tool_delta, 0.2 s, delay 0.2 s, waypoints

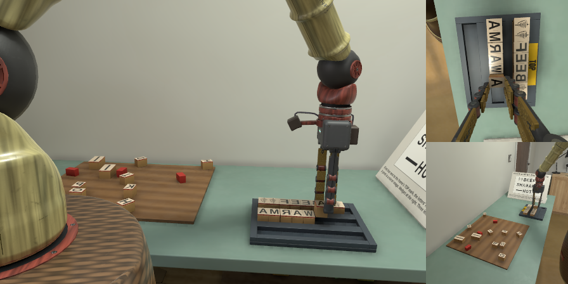R 246 319 755, -1 100 -1, 13 1 99, 33. Base. Camera 386, 0 25 97, 100 0 0

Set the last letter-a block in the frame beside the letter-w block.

R500501512500500499491 B501500500
